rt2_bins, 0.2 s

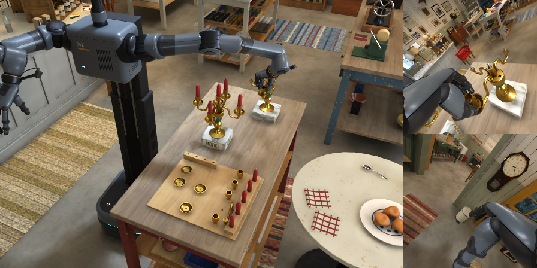R 606 -26 424, 0 0 -100, 100 0 0, 96, tips 17 -13 122, 29 106 123, 6 107 125, -18 107 121. L -226 708 237, -5 -1 -100, 61 79 -4, 26, tips 17 -26 123, 25 -68 124, 6 -68 124, -13 -40 66. Base. Camera 1337 959 1205, -73 -27 -63, -35 94 0

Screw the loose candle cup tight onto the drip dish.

0 128 128 128 128 128 128 0 128 128 128 128 128 128 128 128 128 128 128 128 128 128 128 126 126 82 187 128 131 128 128 129 128 128 129 128 128 128 128 128 128 128
